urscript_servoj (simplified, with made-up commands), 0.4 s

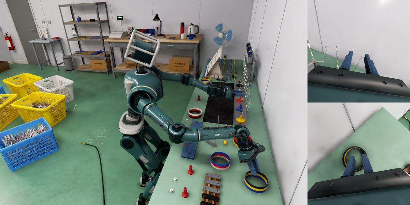R joints 70 52 -62 57 51 -73 49, 620 -547 105, 35 -35 -87, -70 -71 0, 22. L joints 76 9 -79 75 -4 -65 81, 705 -5 255, 99 -1 -14, -1 -100 0, 35. Torso joints 360. Base. Camera 218 -1279 887, -8 88 -47, 100 6 -6
right: servoj([1.2300, 0.9066, -1.0839, 0.9887, 0.8971, -1.2766, 0.8492])
right: rq_move(204)
left: servoj([1.3311, 0.1565, -1.3758, 1.3114, -0.0743, -1.1319, 1.4105])
left: rq_move(174)
set_torso([0.360])
set_base([0.000, 0.000, 0.0000])

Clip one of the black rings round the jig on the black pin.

right: servoj([1.1832, 0.9579, -1.0768, 1.0481, 0.9031, -1.2528, 0.8677])
set_base([0.000, 0.000, 0.0002])
